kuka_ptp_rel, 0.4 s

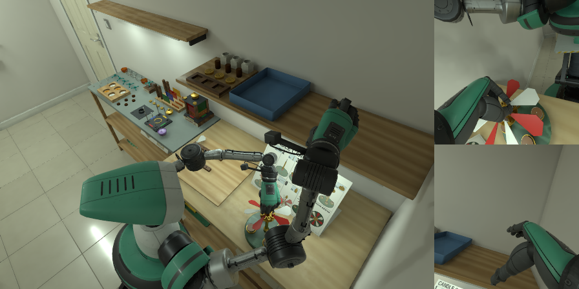R joints 123 32 -10 72 53 -100 21, 465 -302 711, 63 44 -64, 73 -4 68, 96, tips 15 -12 123, 21 106 124, 4 106 125, -13 107 122, -28 104 102. L joints 105 -7 -85 53 132 -89 -65, 419 -170 197, -13 5 -99, 64 77 -5, 0, tips 15 -39 124, 16 -54 126, 6 -44 66, -10 -41 59, -22 -40 54. Torso joints 225. Base. Camera -23 -514 1133, 43 58 -70, 75 -66 -9

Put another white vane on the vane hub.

L: PTP_REL {A1 2.64, A2 2.99, A3 -1.79, A4 8.62, A5 -4.03, A6 6.30, A7 7.49}
